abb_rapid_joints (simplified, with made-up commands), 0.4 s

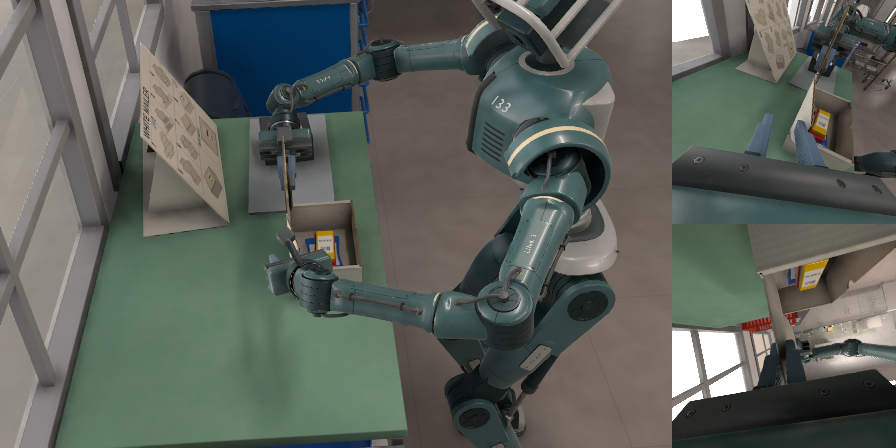R joints 67 35 -69 80 -52 56 -68, 530 -20 1008, -2 91 -41, -100 -2 0, 8. L joints 67 64 -74 89 142 -49 -75, 537 213 1009, 30 -86 -41, -95 -32 -1, 31. Torso joints 402. Base. Camera 463 1377 2044, -2 -77 -64, -100 5 -3
T_ROB_R: MoveAbsJ [66.9,35.2,-68.8,80.2,-51.8,56.3,-67.6], v10, fine, tool0;
T_ROB_R: g_MoveTo 7.9;
T_ROB_L: MoveAbsJ [67.3,63.6,-74.0,89.1,142.0,-48.7,-74.6], v10, fine, tool0;
T_ROB_L: g_MoveTo 31.2;
Set_torso [401.6];
Set_base [0.0,0.0,0.0];

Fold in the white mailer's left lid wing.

T_ROB_R: MoveAbsJ [66.8,35.4,-68.9,80.4,-52.0,55.8,-67.2], v10, fine, tool0;
T_ROB_R: g_MoveTo 7.8;
T_ROB_L: MoveAbsJ [67.5,61.1,-74.2,89.8,142.2,-52.5,-77.0], v100, fine, tool0;
T_ROB_L: g_MoveTo 61.7;
Set_base [0.1,-0.1,0.0];
